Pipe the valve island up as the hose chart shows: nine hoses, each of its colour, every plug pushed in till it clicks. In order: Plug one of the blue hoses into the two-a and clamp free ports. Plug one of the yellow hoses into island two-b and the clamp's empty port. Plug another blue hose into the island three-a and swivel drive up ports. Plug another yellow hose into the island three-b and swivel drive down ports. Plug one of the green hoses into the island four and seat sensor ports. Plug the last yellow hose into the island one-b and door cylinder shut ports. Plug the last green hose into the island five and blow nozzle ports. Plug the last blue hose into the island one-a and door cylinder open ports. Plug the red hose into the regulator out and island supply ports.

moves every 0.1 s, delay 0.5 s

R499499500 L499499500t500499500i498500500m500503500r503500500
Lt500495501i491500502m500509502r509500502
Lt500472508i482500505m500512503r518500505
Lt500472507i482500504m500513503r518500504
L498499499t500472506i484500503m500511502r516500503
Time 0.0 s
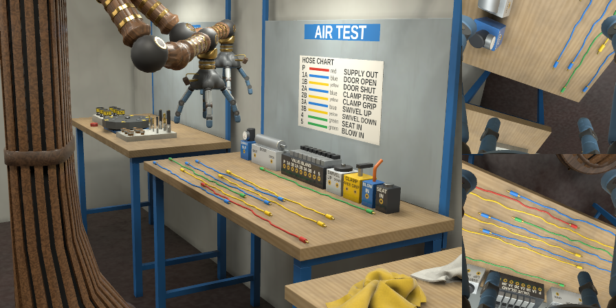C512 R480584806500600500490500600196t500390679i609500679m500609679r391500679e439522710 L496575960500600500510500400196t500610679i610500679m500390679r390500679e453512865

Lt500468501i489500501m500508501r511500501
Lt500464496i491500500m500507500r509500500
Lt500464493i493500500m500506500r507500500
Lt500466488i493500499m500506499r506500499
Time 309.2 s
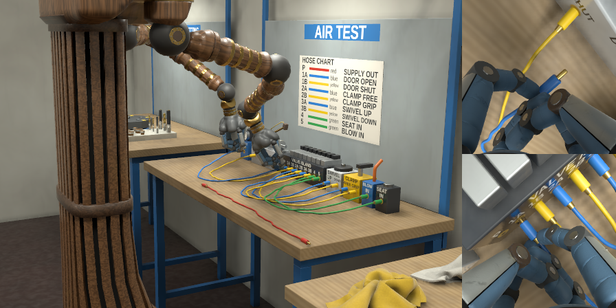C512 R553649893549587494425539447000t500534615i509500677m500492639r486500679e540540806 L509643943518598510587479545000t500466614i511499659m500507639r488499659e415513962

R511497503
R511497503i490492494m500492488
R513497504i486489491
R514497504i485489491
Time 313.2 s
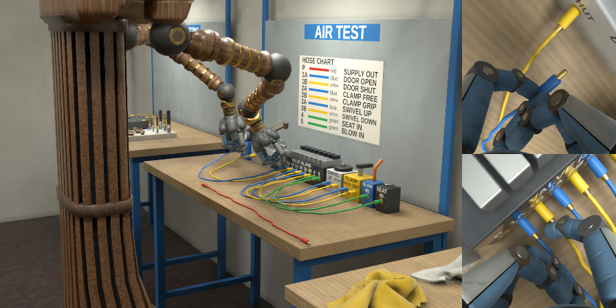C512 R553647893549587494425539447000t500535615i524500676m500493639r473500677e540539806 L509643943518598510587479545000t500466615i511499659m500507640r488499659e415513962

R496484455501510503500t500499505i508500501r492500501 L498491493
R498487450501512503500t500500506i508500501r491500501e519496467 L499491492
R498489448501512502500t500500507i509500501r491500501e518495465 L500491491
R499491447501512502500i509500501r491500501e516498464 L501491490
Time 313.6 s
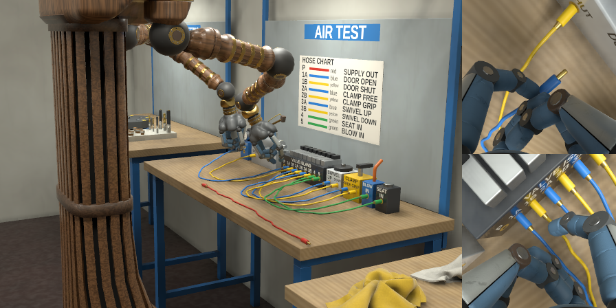C512 R550639890549587493423539449000t500535615i531500676m500493639r466500677e543534805 L509641941519598510587479545000t500466614i511499659m500507639r488499659e415512962

R500494447500512503500i509500501r491500501e515500460 L501492489
R502498447501512503500t500499504i509500501r491500501e513502459 L502493488
R503501447501512502500i509500500m500494491r491500500 L504493488
R503501446501512502500i509500500r492500500 L506494487
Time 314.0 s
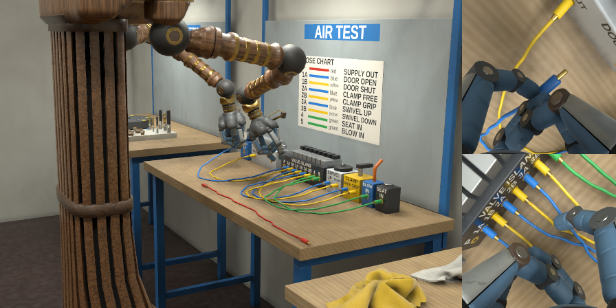C512 R548633870544589488415538463000t500535615i541500678m500493639r456500678e551531791 L509638938519598510587479545000t500466614i511499659m500507639r488499659e415510962

R503501446501512502500i509500500r492500500 L507495487
R503501446501512502500t500499505i509500500r494500500 L507496487
R503501446501512502500t500499506e503500451 L508497487
R502502447502512502500t500500507e501498450 L509499487
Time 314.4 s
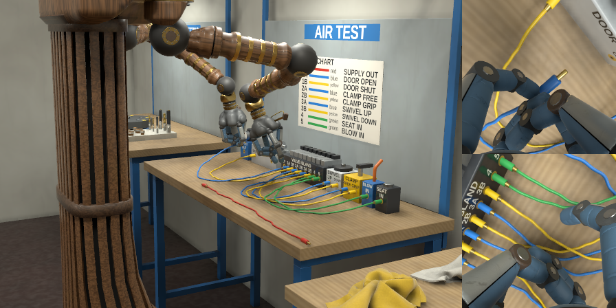C512 R548631848539591484409536479000t500535615i552500679m500493639r445500679e558530772 L509635934519598510587479545000t500466615i511499659m500507639r488499659e416508962

R502502447502512502500 L510500487
R503501447501512502500r499500500 L510501487
R503501447501511502500t500499507 L509502489
R503501446502511502500 L509503490
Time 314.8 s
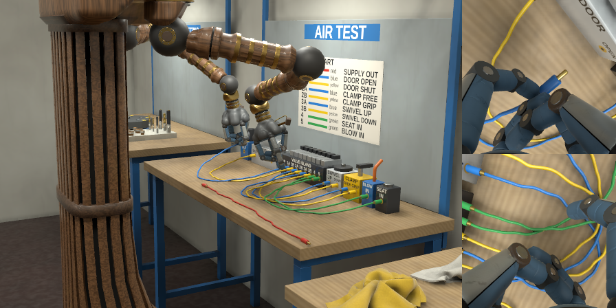C512 R549632824533592480406533496000t500535615i563500679m500493639r437500679e561531750 L513633929518598510587479545000t500466614i511499659m500508639r488499659e420508962

R503501447502512502500 L508504491e515503496
R502501447502512501500 L507505493e516505495
R502501447502511501500 L507506494
R502501448502511501500 L505506494
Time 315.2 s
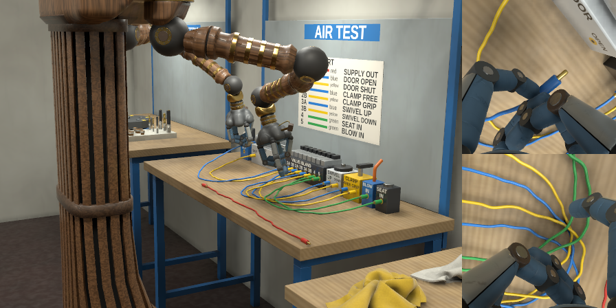C512 R549632801527594478406531515000t500535614i565500679m500493638r436500679e560531726 L517633924518598510587479545000t500466615i511499659m500507640r488499659e425510960

R502501448502511500500e474489450 L505507496
R502501448502511500500e471488451 L504508497
R502501447502512500500e467489452 L504509498
R502501447503512500500t500499506e464488455 L503510499
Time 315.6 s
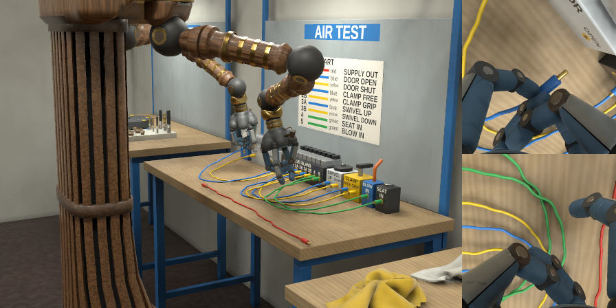C512 R550633778521595478409528532000t500535615i565500679m500493638r435500679e553529701 L521636920518598510587479545000t500466614i511499659m500508639r488499659e431512959

R502501448503511500500t500499507 L503510499
R502500448502511500500t500499507 L503509499
R502500448502511500500 L503509500
R502501448503512500500 L502509500
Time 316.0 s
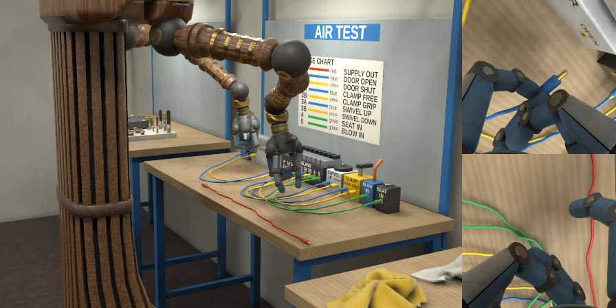C512 R551634754517596478416526548000t500535614i565500679m500493637r435500679e540525677 L524639919518598510587479545000t500466615i511499659m500507640r488499659e434515957

R502501448503512500500 L501508499
R501503451502511500500 L501506500
R502506454502511499500t500499506 L501506500
R501510462503511499500t500499507 L501505500
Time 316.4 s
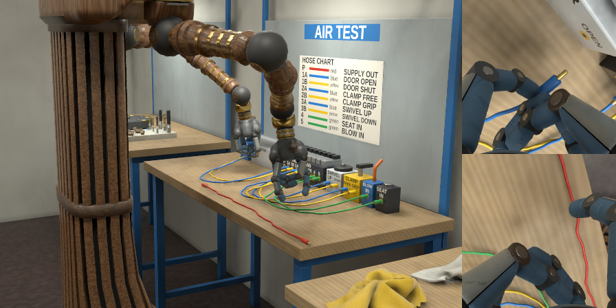C512 R552635731513597479426524563000t500535615i565500679m500493638r435500679e522519658 L525644918518598510587479545000t500466614i511499659m500507639r488499659e436519956

R500514468503511499500t500499507 L501504500
R500516475502510499500 L501504500
R500516482501508499500 L500503500
R500511489501506499500 L499502501
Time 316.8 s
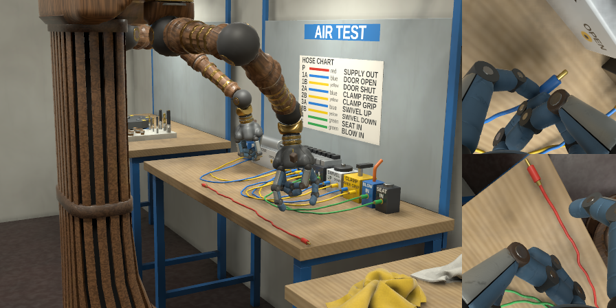C512 R553636709510598482438521576000t500535614i565500679m500493638r435500679e504513645 L527648918518598510587479545000t500466614i511499659m500507640r488499659e438522956

R499506493500504499500 L499501501
R499502497t500499506
hold
R499499500500500500500t500499507
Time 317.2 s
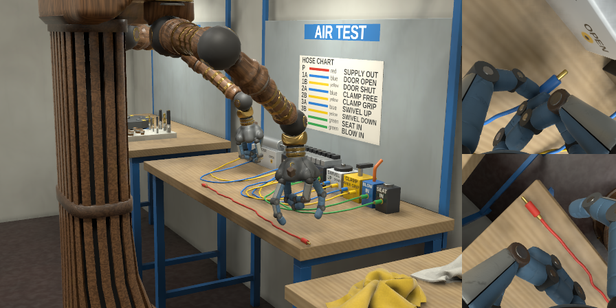C512 R553643696508598484451518586000t500535614i565500679m500493638r435500679e492516640 L527650918518598510587479545000t500466614i511498659m500507639r488499659e439524955

hold
hold
hold
R498499502 L498499501
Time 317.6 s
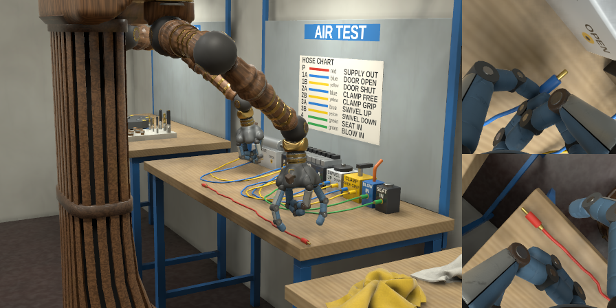C512 R553646693508598484456518588000t500535615i565500679m500493638r435500679e489519639 L528650918518598510587479545000t500466614i511498659m500507639r488499659e439524955

Rt500499506 L498499502
R499499502
Rt500499507 L498500501
L498500500
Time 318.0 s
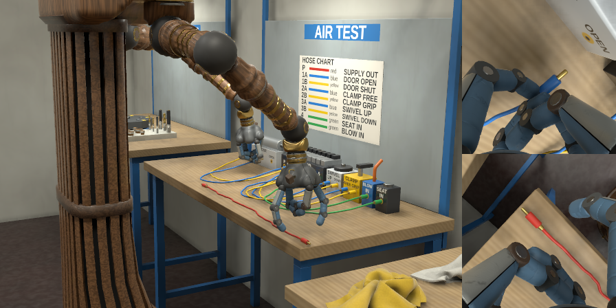C512 R553646693508598484456517588000t500535614i565500679m500492638r435500679e489519639 L528650918518598510587479545000t500466614i511498659m500507639r488499659e439524955

hold
hold
L502500502500500501500t500501503m500504494
Rt500499506 L506502504
